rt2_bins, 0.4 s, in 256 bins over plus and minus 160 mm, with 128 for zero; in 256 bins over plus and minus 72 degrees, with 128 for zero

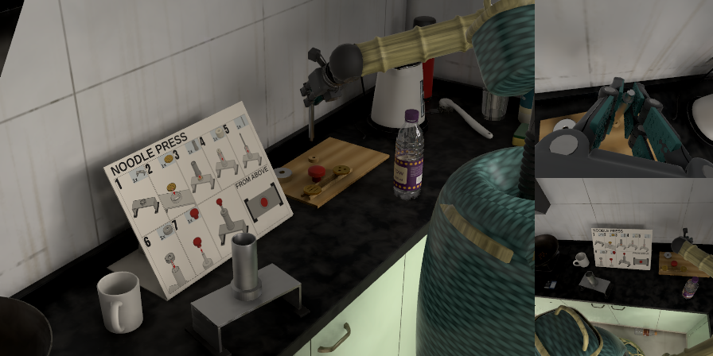R 880 -249 1015, 76 -16 -63, -20 -98 0, 13. Base. Camera -529 912 1770, 71 -51 -48, -60 -80 -3

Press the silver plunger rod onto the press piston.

0 86 180 162 127 128 143 255 128 128 128
